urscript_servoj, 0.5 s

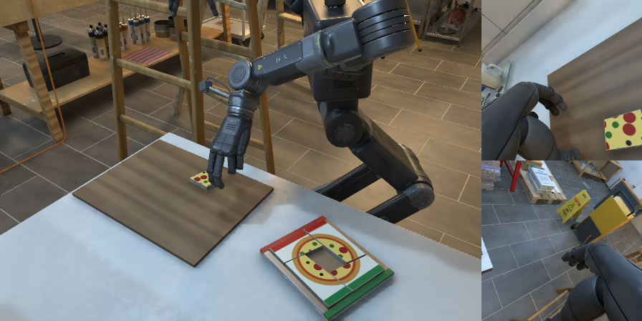R joints 130 7 -79 89 -93 101 -99, 431 63 320, 0 0 -100, 100 0 0, 96, tips 15 -12 123, 21 106 124, 4 106 125, -13 107 122, -28 104 102. L joints 12 122 -22 131 67 -71 113, 334 493 75, -1 3 -100, -39 -92 -3, 58, tips 15 -11 124, 24 -83 125, 6 -83 126, -10 -40 66, -21 -39 59. Torso joints 230. Base. Camera 287 1264 654, 1 -82 -57, -100 -1 0
servoj([2.2670, 0.1256, -1.3770, 1.5516, -1.6227, 1.7588, -1.7266]) # right
rq_move(0) # right
set_thumb([0.015, -0.012, 0.123]) # right
set_index([0.021, 0.106, 0.124]) # right
set_middle([0.004, 0.106, 0.125]) # right
set_ring([-0.013, 0.107, 0.122]) # right
set_little([-0.028, 0.104, 0.102]) # right
servoj([0.2118, 2.1360, -0.3755, 2.2940, 1.1645, -1.2316, 1.9728]) # left
rq_move(101) # left
set_thumb([0.015, -0.011, 0.124]) # left
set_index([0.024, -0.083, 0.125]) # left
set_middle([0.006, -0.083, 0.126]) # left
set_ring([-0.010, -0.040, 0.066]) # left
set_little([-0.021, -0.039, 0.059]) # left
set_torso([0.230])
set_base([0.000, 0.000, 0.0000])

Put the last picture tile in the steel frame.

servoj([-0.1071, 2.0504, -0.0698, 2.2559, 1.0690, -1.1742, 1.9027]) # left
rq_move(100) # left
set_thumb([0.015, -0.010, 0.124]) # left
set_middle([0.006, -0.084, 0.126]) # left
set_ring([-0.010, -0.040, 0.065]) # left
set_base([0.000, 0.000, 0.0003])
